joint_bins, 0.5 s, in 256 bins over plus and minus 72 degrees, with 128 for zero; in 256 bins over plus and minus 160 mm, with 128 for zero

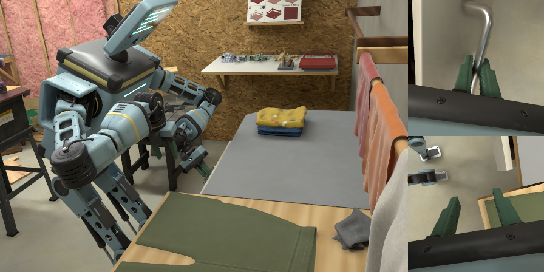R joints 96 58 -61 140 90 -90 -13, 357 -182 964, 8 26 -96, 100 1 9, 50. L joints 86 28 -108 124 8 -89 18, 409 78 751, 66 -6 -75, -75 -3 -66, 12. Torso joints 407. Base. Camera 894 -1268 1512, -32 87 -38, 94 32 -7

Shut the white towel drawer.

128 128 128 128 128 128 128 116 130 128 128 125 130 131 128 21 128 128 128 128
